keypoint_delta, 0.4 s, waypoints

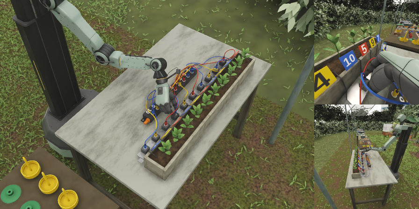R 97 1398 1103, 50 85 -17, -36 3 -93, 6, tips 19 38 148, 21 74 150, 8 52 89, -13 49 80. Base. Camera 2270, 0 77 63, 100 0 0

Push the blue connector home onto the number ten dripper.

R507483500491505493494504501t500500500i500499500m500500500r500500500 B500500500
